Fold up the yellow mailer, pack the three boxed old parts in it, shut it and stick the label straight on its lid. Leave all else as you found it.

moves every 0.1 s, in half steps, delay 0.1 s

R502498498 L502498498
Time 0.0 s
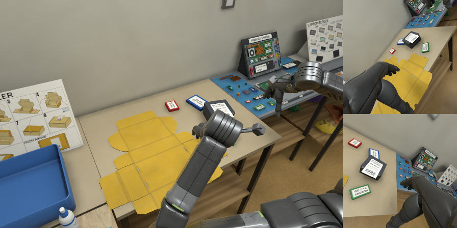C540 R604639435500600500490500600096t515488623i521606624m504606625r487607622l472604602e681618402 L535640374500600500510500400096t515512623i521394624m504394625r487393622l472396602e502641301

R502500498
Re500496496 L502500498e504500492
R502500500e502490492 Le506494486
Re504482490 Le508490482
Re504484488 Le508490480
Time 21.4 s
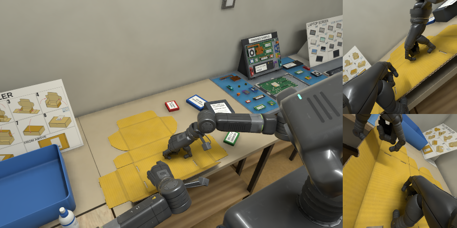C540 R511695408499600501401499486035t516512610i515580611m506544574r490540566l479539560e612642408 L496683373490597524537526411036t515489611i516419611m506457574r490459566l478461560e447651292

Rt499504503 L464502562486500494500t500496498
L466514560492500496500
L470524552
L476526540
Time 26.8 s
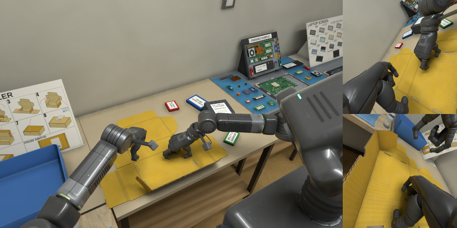C540 R511695408498600501401498486034t515514609i515580611m506544574r490540566l479539560e613643408 L474667395503600508475508404033t515486614i515421614m506457574r490459566l479461559e439629296

Ri500507503 L464520524492532502500t500493498i501507497m500500498r500500498l500500499
L464524520496532502500t501490498i502510496m500500497r500500497l500500498
Rt499502502 L464528516498532500500t500503500i500497500m500500501r500500501l500500501
L464530514502532500500t500507498i499492500r500500502
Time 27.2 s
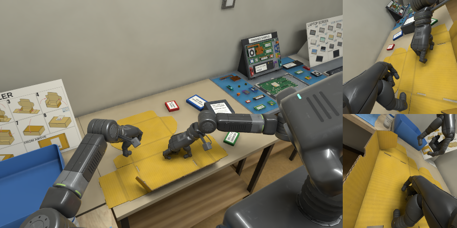C540 R511695408498600501401498486034t515514609i515580611m506544574r490540566l479539560e613643408 L467671399504600503453505412019t516477612i517430610m506456571r490460564l479461558e441630301

Ri500508503 L464530512504532498500r500500502l500500502
L464530510506532496500
L464532506508532494500
L466534506510532492500e516516520
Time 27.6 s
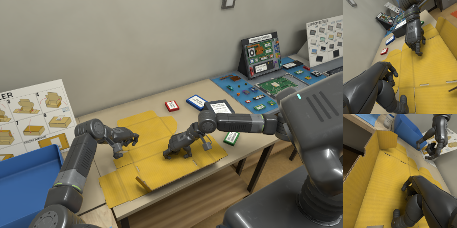C540 R511695408498600501401498486034t515513609i515580611m506544574r490540566l479539560e613643408 L461676400507600505437509423034t515487611i515419611m506456574r490460566l479461560e443633304

Ri499508503 L468536504512530490500
L466538502514530486500
L468540502514532484500
L474540502514530484500
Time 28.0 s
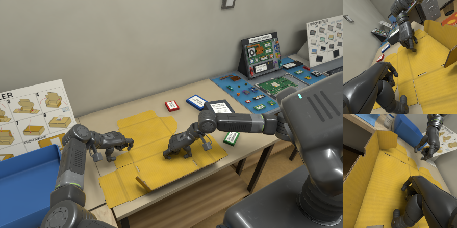C540 R511695408498600501401498486034t515513609i515580611m506544574r490540566l479539560e613643408 L455683401517598512423521440034t515487610i515419611m506456574r490460566l478461560e447637309

L480540500512526486500
Ri499509503 L488538500506516492500
Rt500501503 L498534502
L500522502
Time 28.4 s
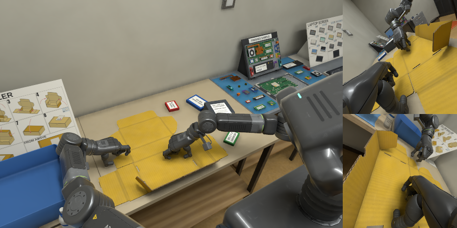C540 R511695408498600501401498486034t515513609i515580611m506544574r490540566l479539560e613643408 L452691401528595515417532454034t515487610i515419611m506456574r490460566l478461560e454639321

L498510502
hold
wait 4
Ri499510503 L496502500
hold
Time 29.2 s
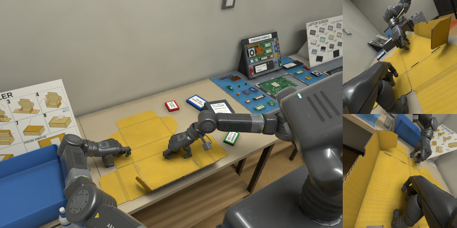C540 R511695408498600501401498486034t515513609i515580611m506544574r490540566l479539560e613643408 L452693401527595515417531454034t515487610i515419611m506456574r490460566l478461560e455640322

hold
hold
L500502504
L504502506
L508502508
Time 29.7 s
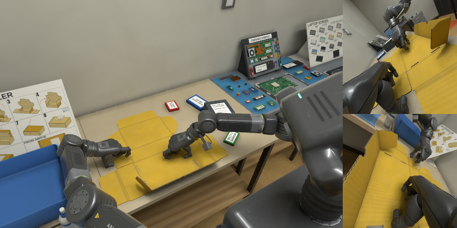C540 R511695408498600501401498486034t515513609i515580611m506544574r490540566l479539560e613643408 L453693401527595515417531454034t515487610i515419611m506456574r490460566l478461560e455640322

L512504508
Rt500500503 L512502508
L510504508
Ri499511503 L506504506
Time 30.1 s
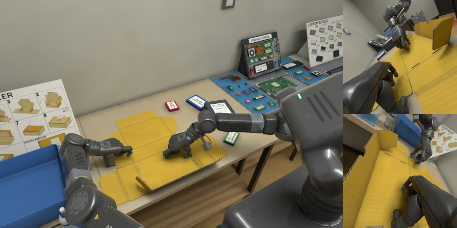C540 R511695408498600501401498486034t515513609i515580611m506544574r490540566l479539560e613643408 L454692401526595515417530453036t515489611i515419611m506456574r490460566l478461560e455640321

Rt500500502
Lt500497499
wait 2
L506498504t500496499
Ri499512503 L508484506
L510472508t500496499
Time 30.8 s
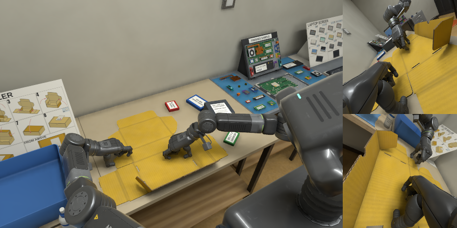C540 R511695408498600501401498486034t515513609i515580611m506544574r490540566l479539560e613643408 L454692401526595515417530453036t515489611i515419611m506456574r490460566l478461560e455640321

L514466510t500495499
L516468510
L518470512
Ri498513502 L518472512t500494498
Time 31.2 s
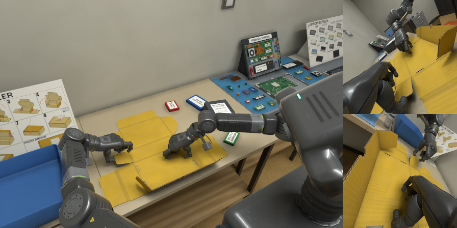C540 R511695408498600501401498486034t515513609i515580611m506544574r490540566l479539560e613643408 L455685402526595515417530453036t515489611i515419611m506456574r490460566l478461560e453639319

L518474514
L516482512
Rt501500503 L510492508
hold
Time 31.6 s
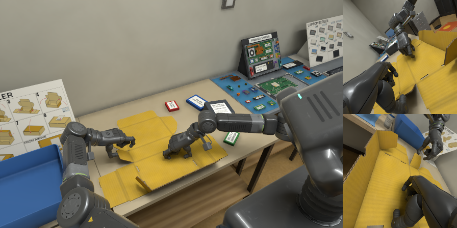C540 R511695408498600501401498486035t515514609i515582611m506544574r490540566l479539560e613643408 L457680403526595515417530453033t515485609i515419611m506456574r490460566l478461560e452638319

Ri499511503 Lt500498501
Lt500499501
Ri499510503 L498508502
L484526494t501499501
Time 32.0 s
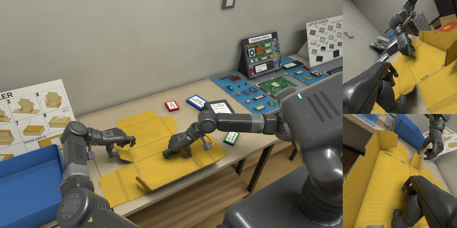C540 R511695408498600501401498486035t515514609i515582611m506544574r490540566l479539560e613643408 L458680403527595515417531453033t515486609i515419611m506456574r490460566l478461560e452638319

Rt501499503 L470546484
L472560486t501499501
Ri499509504 L484558492t500500501
L496542500500500500500t500502500
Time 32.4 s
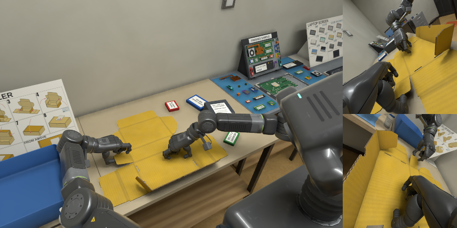C540 R511695408498600501401498486035t515514609i515582611m506544574r490540566l479539560e613643408 L453689401527595515417531454033t516485610i515419611m506456574r490460566l478461560e453640320

L504518506
L520500514
L534490520
Ri498509503 L534472522
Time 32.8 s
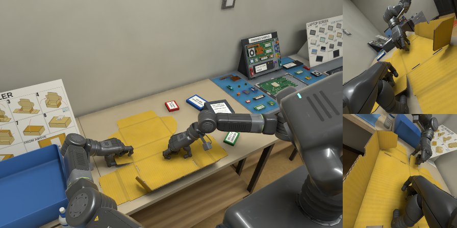C540 R511695408498600501401498486035t515513609i515581611m506544574r490540566l479539560e613643408 L456692402527595515417531454034t515487610i515419611m506456574r490460566l478461560e455641321

L530456520
L532450522e490484496
L538456524
L546468528
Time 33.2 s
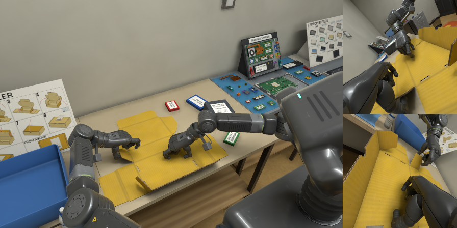C540 R511695408498600501401498486035t515513609i515581611m506544574r490540566l479539560e613643408 L464683407527595515417531454035t516488610i515419611m506456574r490460566l478461560e454640320

L552482532
L554498534
L552510532t499499500
L544522526
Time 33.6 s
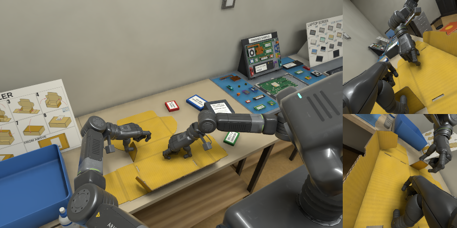C540 R511695408498600501401498486035t515513609i515581611m506544574r490540566l479539560e613643408 L475681413527595515417531454035t515488610i515419611m506456574r490460566l478461560e457640324

L532524520
Ri499508503 L500502504
L472468486
L470434476e462474470
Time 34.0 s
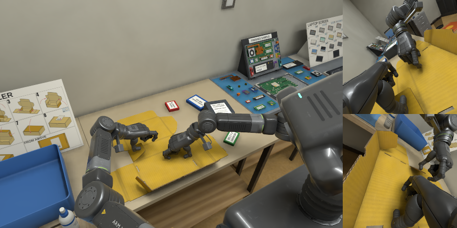C540 R511695408498600501401498486035t515513609i515581611m506544574r490540566l479539560e613643408 L478682415527595515417531453034t515487610i515419611m506456574r490460566l478461560e459642325

L486420474e462470468
L498446484
L498478494
Lt501500500
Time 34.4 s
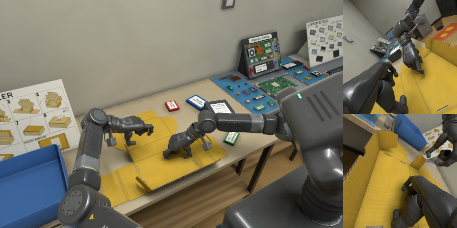C540 R511695408498600501401498486035t515513609i515581611m506544574r490540566l479539560e613643408 L475670410527595516417531454034t515487610i515419611m506456574r490460566l478461560e453637320

hold
hold
hold
R512506502 L510514486494486506500t500505507i500495508
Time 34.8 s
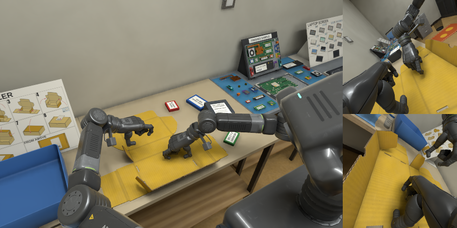C540 R511695408498600501401498486035t515513609i515581611m506544574r490540566l479539560e613643408 L475670410527595515417531454034t515487610i515419611m506456574r490460566l478461560e452637320

R522472502498502496500t500498506i499511506 L522526470488474510500t500508511i500493511
R536440494500512500500t499492510i500516511 L528532456486468514500
R548418480500524508500t499490512i501508511 L532528454488468514500i500497504
R566420466502532512500t499491509i501500507 L536528452488468514500t499501501
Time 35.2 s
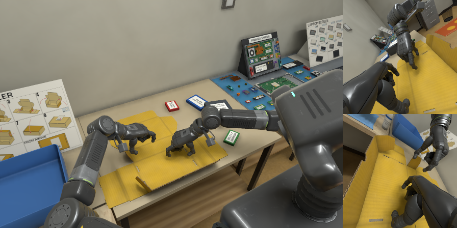C540 R517685407497600500400497494050t515507620i514599622m506544574r490540566l479539560e621639409 L479676403515598511426519435046t515495621i515412622m506456574r490460566l478461560e446639307

R578436458500534512500t501495504i501494503 L534528454488468512500
R584450454500536512500t501499501 L532530458488468512500e484488468
R586462454500536512500t501499500i500498500 L530532460488468512500
R584486452500536512500t500499500 L524534468488474510500
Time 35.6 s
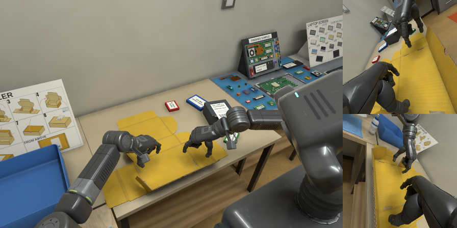C540 R532674399489599503402489516051t516502624i515593625m506544574r490540566l479539560e636637407 L485682395506600506440508421046t514495621i515411622m506456574r490460566l478461560e443638301

R580508454500534512500 L518540474490480508500
R552520468498524508500 L510544486
R524522484498514504500 L504544494498496502500
R504516496500506502500 L498528498
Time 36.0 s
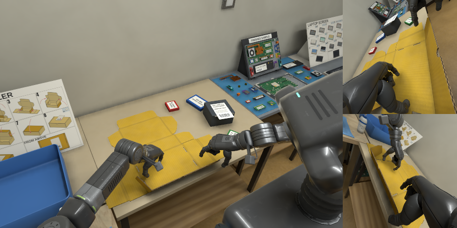C540 R545676392482598506409481536052t515501624i515592625m506544574r490540566l479539560e653639398 L488691390500600500449501414046t514495621i515411622m506456574r490460566l478461560e444640299

L498510500
Lt501499500
Li500501500
L498506498
hold
Lt500498500
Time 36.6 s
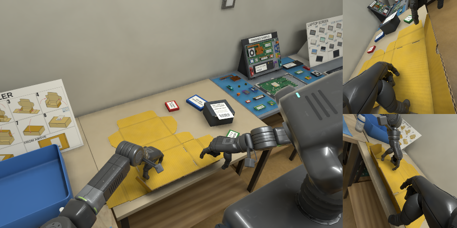C540 R545677392482598506409481537052t515501624i515592625m506544574r490540566l479539560e653639398 L488692390500600500450500414046t515495621i515411622m506456574r490460566l478461560e444640299

R498500500 Lt500497500
Lt500496500
Lt500496500
Lt500496499
R500500500 Lt499496499i499502501
Lt499496499
L500508498t498496499
L498514498t500502501
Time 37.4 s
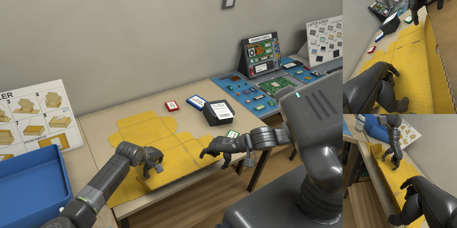C540 R545677392482598506409481537052t515501624i515592625m506544574r490540566l479539560e653640398 L488692391501600501449501414040t514490620i515413623m506456574r490460566l478461560e444640299

L498520498t501505501
L496526496t501506502i500499500
L496532496t501506501i500498500
L496534494t501507501i501497500
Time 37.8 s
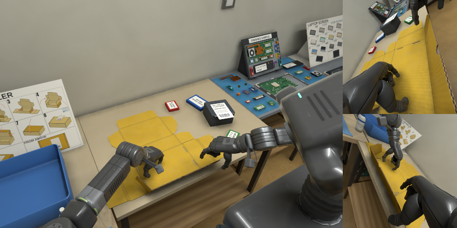C540 R545677391482598506409481537052t515501624i515592625m506544574r490540566l479539560e653640398 L488692391500600502449502414039t514490620i515415623m506456574r490460566l478461560e444640299

L496536494t501507501i501496500
Lt501508501i501495500
Lt500506501i500494500
Lt500507501i500493500
hold
R496504504e498496502 L494536492i500492500
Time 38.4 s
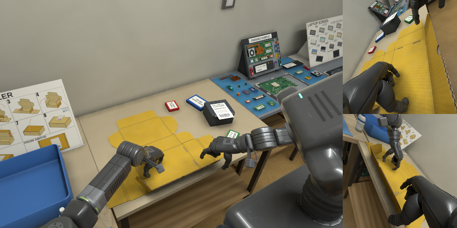C540 R545677391482598506409481537052t515501624i515592625m506544574r490540566l479539560e653640398 L488692391500600502450501414040t514491620i515415622m506456574r490460566l478461560e444641300

R488526518502500504500e500506498 L494538492t501506500i500491500
R480546534504500508500e502516492
R480544544502500508500 Lt498506501i500491501
R482522550502502508500 Lt499505501i500491501
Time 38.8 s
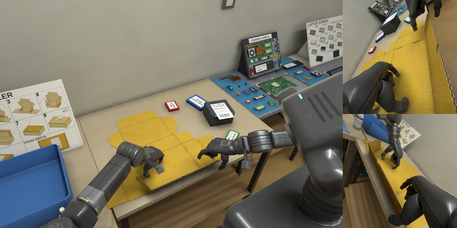C540 R543683396478597508410477537052t515501624i515592625m506544574r490540566l479539560e653641397 L488692391500600502450502414041t514490619i515414622m506456574r490460566l478461560e444641300

R476496554502504504500 L496538494t498505501
R466478554500504498500 Lt497504500i500490500
R452470548498506496500
R442472538498508496500 Lt498504500i500489500
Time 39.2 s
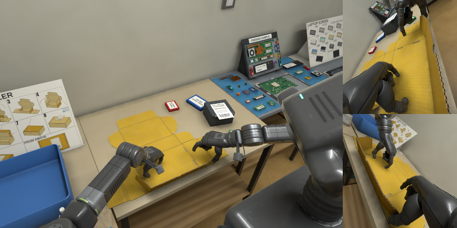C540 R536681407478597509411476539053t515500624i515592625m506544574r490540566l479539560e647641400 L488692391500600503450503414040t513490619i515414622m506456574r490460566l478461560e444641299

R434478522498508496500t499501500 Lt498503500
R430484506498506494500 L496538494t498502501
R432492488498508494500 Li500488501
R436498474498508496500t501503500e422516512 Lt498501501
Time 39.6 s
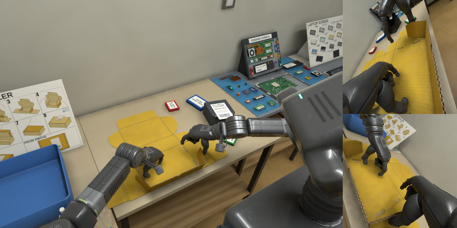C540 R523678408482598508413480544054t514500624i515592625m506544574r490540566l479539560e631644405 L488692391501600503450503414040t513490618i515413622m506456574r490460566l478461560e444641299

R444508460498508496500t501503501e428518506 Lt497501501i500488500
R458514458498506496500 Lt498501500
R484506480498504498500t502502501 Li500487499
R510490512
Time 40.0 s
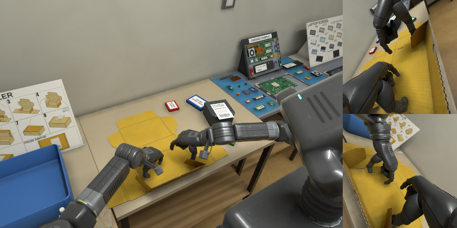C540 R515679400484598508414482548052t514502625i515592625m506544574r490540566l479539560e620647405 L488692391501600504450504414040t513489618i515412623m506456574r490460566l478461560e444641298

R526460540
R532442550i500496498 Lt497502501
R530436542498494498500t501503497i500491489
R526448526496486494500t500507491i500493492
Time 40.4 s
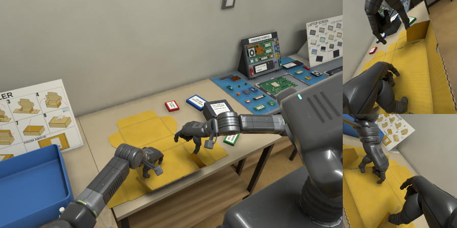C540 R520670407484598508414482548049t515503625i515590624m506544574r490540566l479539560e624642407 L488692391501600504450504414040t513489618i515412622m506456574r490460566l478461560e444641298

R528470518494478492500t500509485i500496492
R532496518494472490500t499503493i500497494 Lt498502501
R536510518494468490500t500503493
R536514514494468490500t500505498i501494497m500500499r500500499l500500499
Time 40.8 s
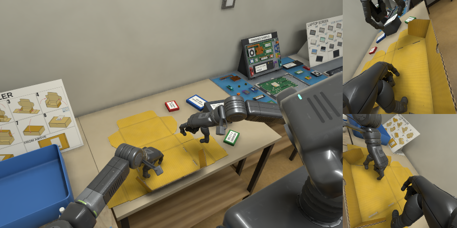C540 R528666411490599502405490531037t515511614i515581612m506544574r490540566l479539560e633634408 L488692391501600504450504414041t513489618i515410622m506456574r490460566l478461560e444641298

R534516514496468492500t500502496i500500499m500499500r499500500l500501500
R534516514498468492500m500499500r499500500l501500500
R534518514498468494500t500498499m500500501r500500501l500500501 Li500492500
R532518512498468496500r501500500
